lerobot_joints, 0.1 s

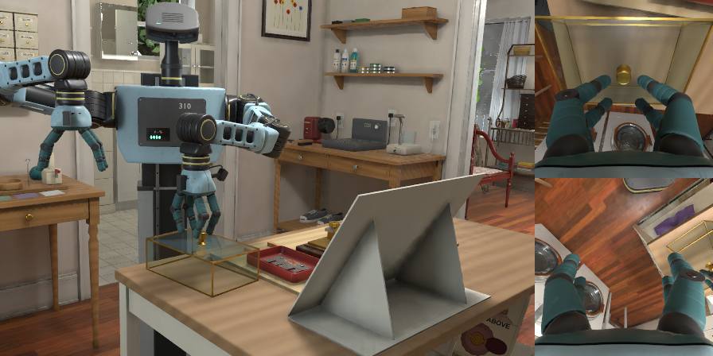R joints 113 57 -97 107 -74 98 144, 447 -236 240, 0 0 -100, 7 100 0, 112, tips 19 -66 131, 19 66 131, -19 66 131, -19 -66 131. L joints 78 7 -70 60 -110 99 85, 561 32 115, 0 0 -100, 81 58 0, 33, tips 19 25 131, 19 -25 131, -19 -25 131, -19 25 131. Torso joints 676. Base. Camera 1703 -63 435, -96 21 -18, 21 98 3
{"right_j1.pos": 113.3, "right_j2.pos": 56.5, "right_j3.pos": -96.9, "right_j4.pos": 106.6, "right_j5.pos": -74.1, "right_j6.pos": 98.3, "right_j7.pos": 144.4, "right_grip.pos": 100, "right_thumb_x.pos": 18.6, "right_thumb_y.pos": -65.9, "right_thumb_z.pos": 131.2, "right_index_x.pos": 18.6, "right_index_y.pos": 65.7, "right_index_z.pos": 131.2, "right_middle_x.pos": -18.6, "right_middle_y.pos": 65.7, "right_middle_z.pos": 131.2, "right_ring_x.pos": -18.6, "right_ring_y.pos": -65.7, "right_ring_z.pos": 131.2, "left_j1.pos": 78.0, "left_j2.pos": 7.4, "left_j3.pos": -70.3, "left_j4.pos": 60.4, "left_j5.pos": -109.6, "left_j6.pos": 99.1, "left_j7.pos": 85.1, "left_grip.pos": 30, "left_thumb_x.pos": 19.0, "left_thumb_y.pos": 25.1, "left_thumb_z.pos": 130.8, "left_index_x.pos": 18.6, "left_index_y.pos": -24.6, "left_index_z.pos": 131.1, "left_middle_x.pos": -18.6, "left_middle_y.pos": -24.7, "left_middle_z.pos": 131.3, "left_ring_x.pos": -18.6, "left_ring_y.pos": 24.8, "left_ring_z.pos": 131.2, "t1.pos": 676.1, "forward.pos": 0.0, "left.pos": 0.0, "turn_left.pos": 0.0}

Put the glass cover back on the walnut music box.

{"right_j1.pos": 113.3, "right_j2.pos": 56.6, "right_j3.pos": -96.9, "right_j4.pos": 106.6, "right_j5.pos": -74.1, "right_j6.pos": 98.3, "right_j7.pos": 144.4, "right_grip.pos": 100, "right_thumb_x.pos": 18.6, "right_thumb_y.pos": -65.8, "right_thumb_z.pos": 131.2, "right_index_x.pos": 18.6, "right_index_y.pos": 65.7, "right_index_z.pos": 131.2, "right_middle_x.pos": -18.6, "right_middle_y.pos": 65.7, "right_middle_z.pos": 131.2, "right_ring_x.pos": -18.6, "right_ring_y.pos": -65.7, "right_ring_z.pos": 131.2, "left_j1.pos": 76.5, "left_j2.pos": 7.5, "left_j3.pos": -71.0, "left_j4.pos": 60.3, "left_j5.pos": -110.2, "left_j6.pos": 97.4, "left_j7.pos": 84.9, "left_grip.pos": 30, "left_thumb_x.pos": 19.0, "left_thumb_y.pos": 25.3, "left_thumb_z.pos": 130.8, "left_index_x.pos": 18.6, "left_index_y.pos": -24.9, "left_index_z.pos": 131.2, "left_middle_x.pos": -18.6, "left_middle_y.pos": -24.9, "left_middle_z.pos": 131.4, "left_ring_x.pos": -18.6, "left_ring_y.pos": 25.4, "left_ring_z.pos": 130.9, "t1.pos": 676.2, "forward.pos": 0.0, "left.pos": 0.0, "turn_left.pos": 0.0}
